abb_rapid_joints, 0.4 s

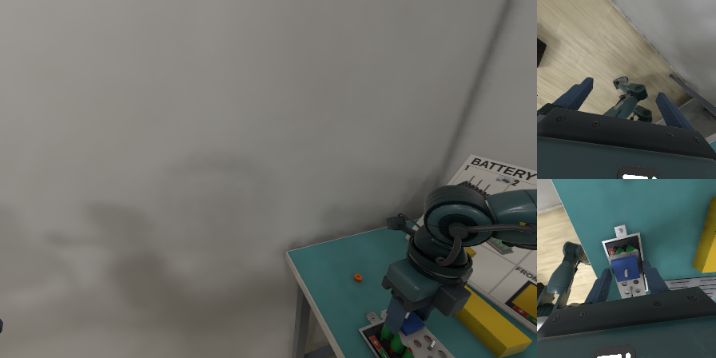R joints 125 39 -123 119 -70 70 36, 384 -154 89, 0 0 -100, 53 -85 0, 54. L joints 82 135 -66 135 -73 99 -118, 141 469 140, 0 0 -100, 87 -50 0, 110. Torso joints 284. Base. Head 14 25. Camera 119 22 446, 88 22 -42, 24 -97 0
T_ROB_R: MoveAbsJ [124.9,39.0,-123.3,118.9,-70.3,69.7,36.3], vmax, fine, tool0;
T_ROB_R: g_MoveTo 54.3;
T_ROB_L: MoveAbsJ [82.5,135.2,-66.0,134.8,-72.9,99.4,-117.8], vmax, fine, tool0;
T_ROB_L: g_MoveTo 110.0;
Set_torso [284.4];
Set_base [0.0,0.0,0.0];
Set_head [14.0,24.8];

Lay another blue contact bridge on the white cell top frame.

T_ROB_R: MoveAbsJ [127.7,42.8,-120.9,119.1,-66.9,73.3,31.9], vmax, fine, tool0;
T_ROB_L: MoveAbsJ [82.5,135.2,-66.0,134.9,-72.9,99.5,-117.8], vmax, fine, tool0;
Set_base [-0.2,-0.1,0.0];
